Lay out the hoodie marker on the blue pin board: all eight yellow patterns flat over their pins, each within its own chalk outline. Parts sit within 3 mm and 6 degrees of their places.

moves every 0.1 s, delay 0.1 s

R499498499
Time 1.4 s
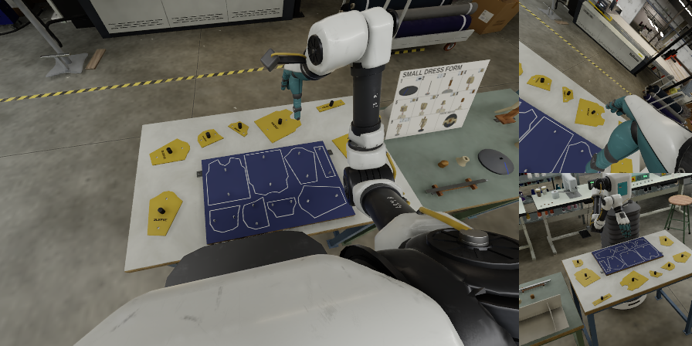C560 R521594362500600500481500598096t515488623i521606624m504606625r487607622l472604602e562607304

Rm500498500
Ri498500500m500481499r500489501l500498501
Ri496500500m500456485r500458494l502476507
Ri495500500m502445462r502437467l506446496
Rm502459456r503449447l507439468
Ri498500500m502482469r502477457l505461455
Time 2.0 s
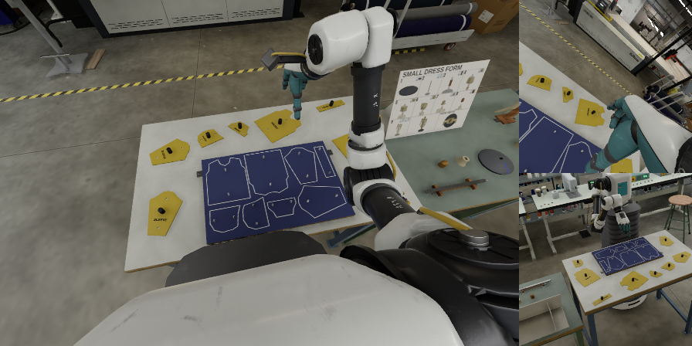C560 R521594362500600500481500598073t515488623i516605624m505548591r489543591l477550598e562607304

Rl501489465
Rm500499494r500500496l500500486
Rm500500495r500500498l501500497
R499502498r500500498l501500498
R499509498r500500498e503509499
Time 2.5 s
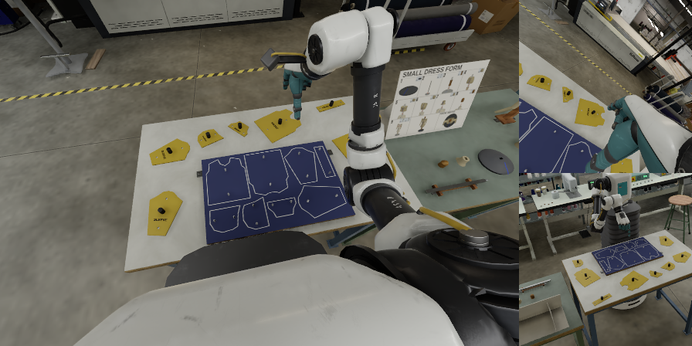C560 R521595362500600500481500598072t515488623i515605624m506543574r490539569l479538563e562607304

R499515499r500500498e502517501
R499518499r500500498l500500498e502521503
R499511499e503514504
hold
Rr500501499l500501499
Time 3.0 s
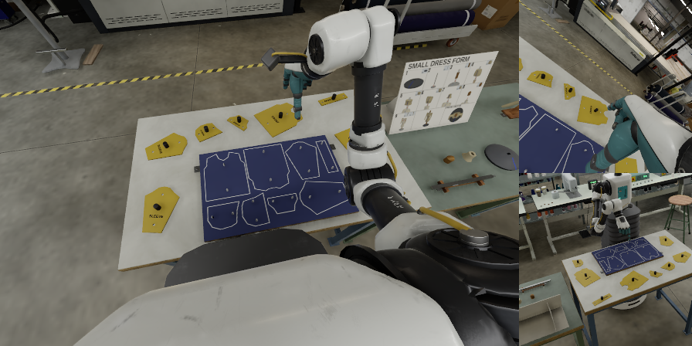C560 R521594361500600500481500598072t515488623i515605624m506543574r490539567l479538560e562606303

hold
hold
hold
hold
hold
R497499499501500501500
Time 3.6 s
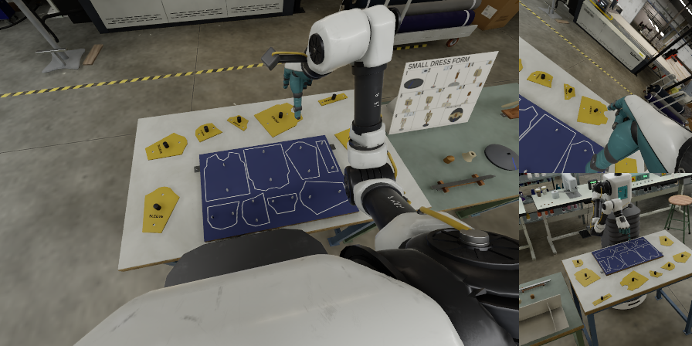C560 R521594361500600500481500598072t515488623i515605624m506543574r490540566l479539559e562607303

R495499499501499503500
R492499499501499505500
R491499499502499506500
R489499498502499508500
R486499498502499510500
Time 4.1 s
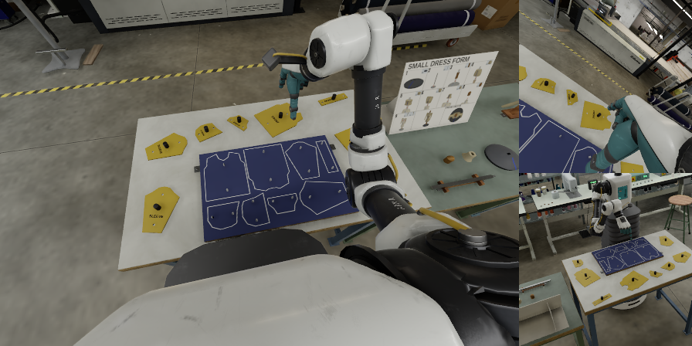C560 R517594361490599502480496598072t515488623i515605624m506543574r490540566l479539559e564608302

R484498497501499511500
R483497496501498513500
R481496495501498516500
R480495493500498518500
R478492491499499520500
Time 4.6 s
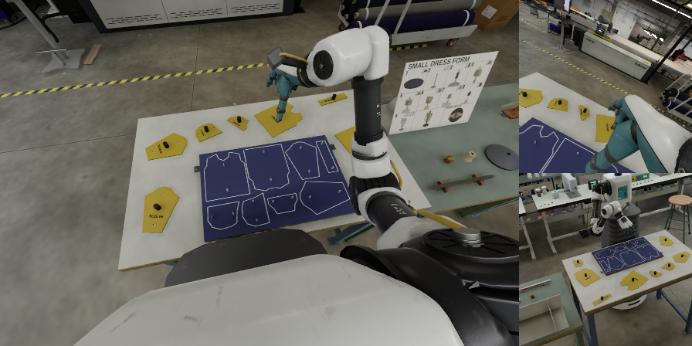C560 R507593359465593503479489597072t515488623i515606624m506543574r490540566l479539559e566610298

R478489489498499522500
R478486488496499525500
R480483487494499527500
R482480486493499529500
R484476485491500531500
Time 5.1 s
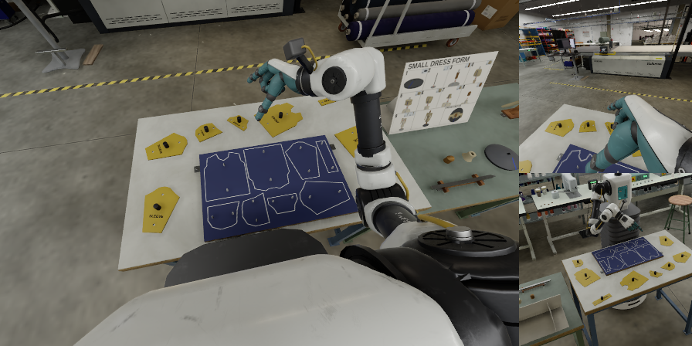C560 R495584353426567496483488598072t515488623i515606624m506543574r490540566l479539559e571613291

R488473485488500532500
R493469486486500534500
R500466489483501536500
R507465493481501537500
R513464497479501538500
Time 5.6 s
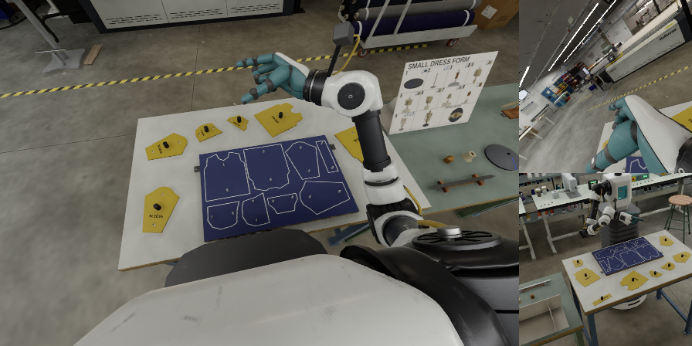C560 R492566347401508487487506599072t515488623i515606624m506543574r490540566l479539559e576616282

R521466502477502539500
R529469507475502540500
R536473513473502541500
R543480519471503541500
R549488524470504542500
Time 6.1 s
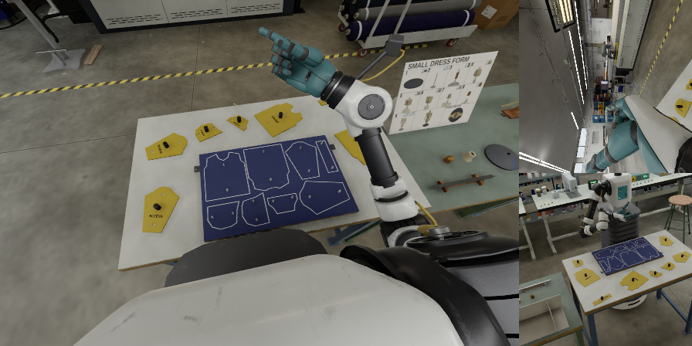C560 R511548353423436505474538589072t515488623i515606624m506543574r490540566l479539559e583616273

R555498527469505543500
R559509530469506543500
R561521531468508543500
R561533529469510542500
R561541527469511543500
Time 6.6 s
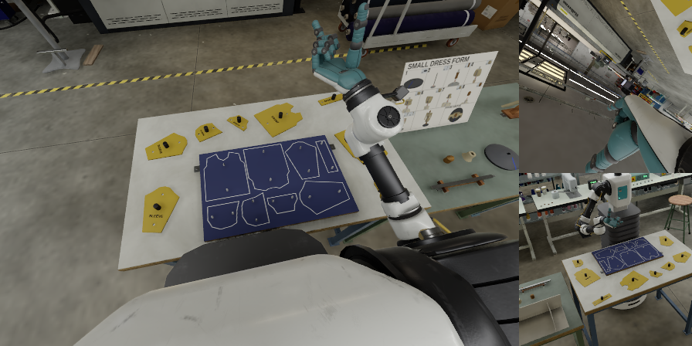C560 R545555370490418556446552566072t515488623i515606624m506543574r490540566l479539559e589615262

R558545523471512544500
R553543519474513545500
R547543515477514546500
R540544511479515547500
R532544507480515547500
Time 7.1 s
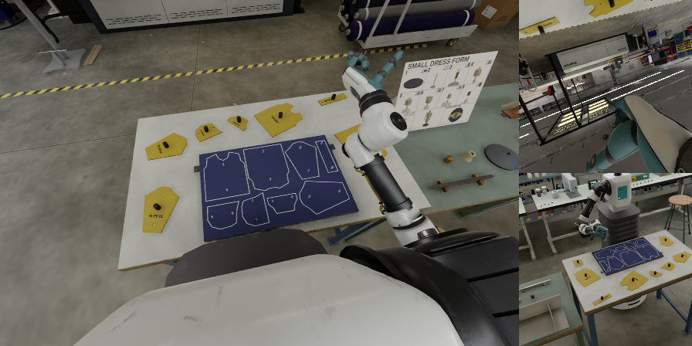C560 R576582381556472578426525562072t515488623i515605624m506543574r490540566l479539559e589615259

R524541505483514547500
R515537503486514545500
R508532502488514541500
R502529500488514539500
R498526498489514536500
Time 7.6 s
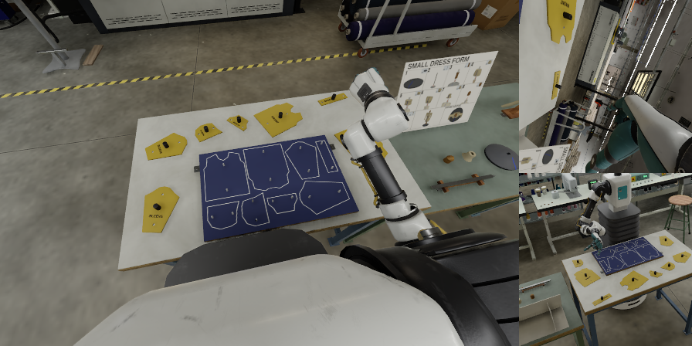C560 R585605381567544560439486578072t515488623i515606624m506543574r490540566l479539559e587616265

R494525497489514534500
R492523496490513531500
R490519495490513529500
R489517494490512526500
R487514494490512523500
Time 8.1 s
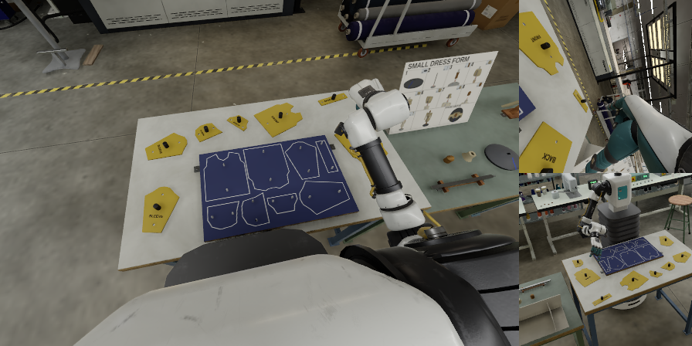C560 R580619378541585534472477593072t515488623i515606624m506543574r490540566l479539559e584616270

R487512493490511521500
R487509494491510519500
R489508494492509516500
R489507494492508514500
R490505494493507512500
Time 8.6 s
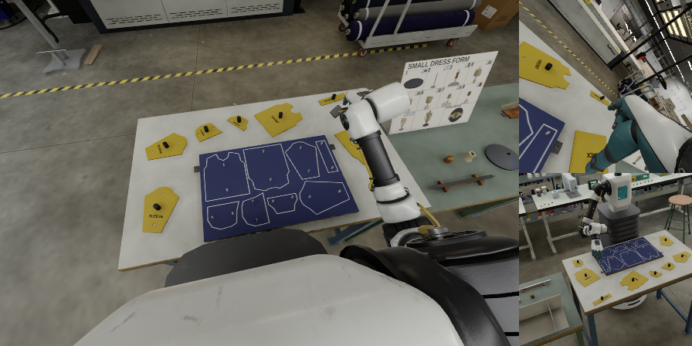C560 R573625374514598513496487599072t515488623i515606624m506543574r490540566l479539559e582616274

R491503495494507510500
R492502496495506508500
R494501497496504506500
R495500497498502504500
R497499498499501502500
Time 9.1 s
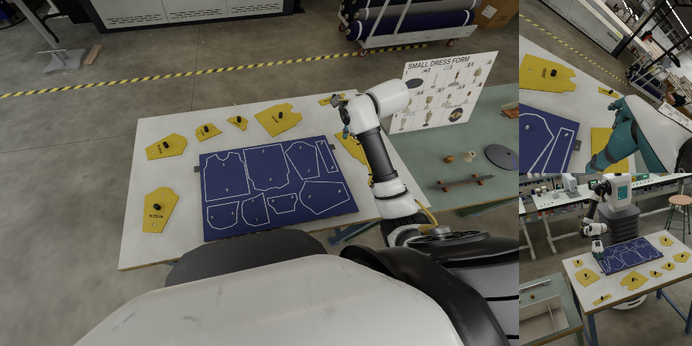C560 R569627372501600505506495600072t515488623i515606624m506543574r490540566l479539559e582616275

hold
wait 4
R498497499
hold
R498497499
hold
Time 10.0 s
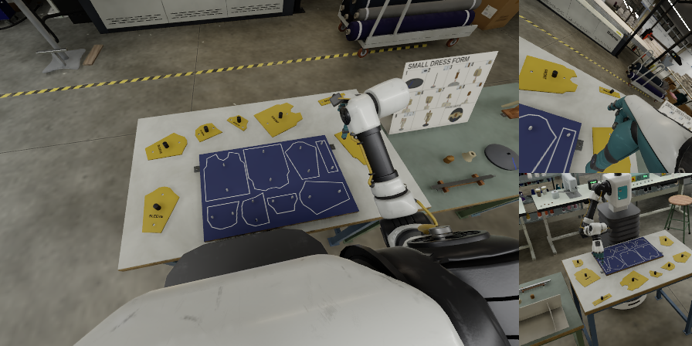C560 R569627372500600504507496600072t515488623i515606624m506543574r490540566l479539559e581616275

hold
R503501500500501500500t500503501i500497501
R509505500t500512501i500489501
R519510499500502500500i500489501
R527514499500504500500t500513500i500487500
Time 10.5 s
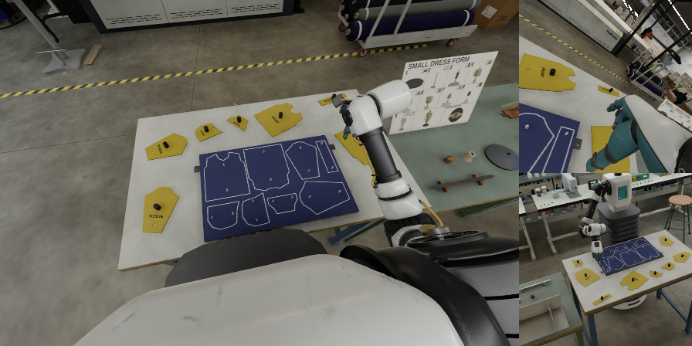C560 R573630372500600504508496600057t515498625i516595625m506543574r490540566l479539559e586614273

R531517500500504500500t500511500i500487500
R531517500500504500500t500513500i500487500
R532518500500504500500t500514500i500487500
R532517500500504500500t500512500i500488500
R531517500500504500500t500510500i500489500
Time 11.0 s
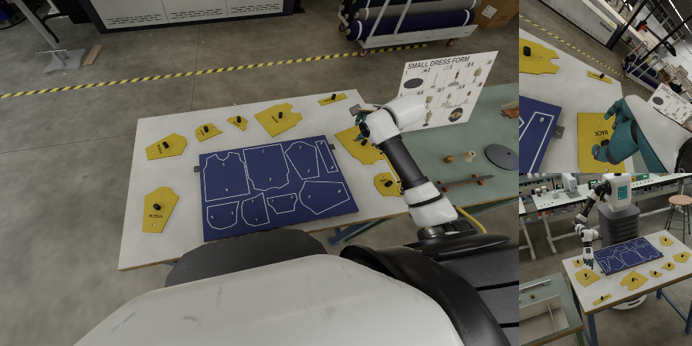C560 R590640372500600503516497599028t515516624i516576625m506543574r490540566l479539559e598606267

R529516500500504499500t500509500i500496500
R521511500500503499500t500502500i500496500
R513506500500502500500t500503500
R505503500t500503499i500495499
R501501500t502518495i502482495m500500498r500500498l500500498
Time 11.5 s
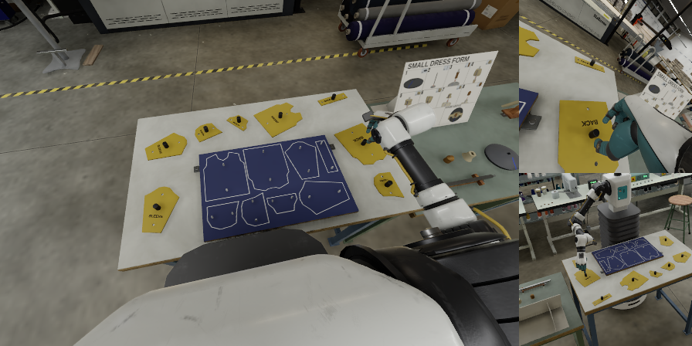C560 R601646372500600503520497598017t515524624i516568625m506543574r490540566l479539559e601603266

R499500499t500506499i500494499m500501500r500500499l501500500
Rt501515496i501486496m500500498r500500498l500500498
Rt499491503i498510503m500500502r500500501l500500501
hold
R499499500
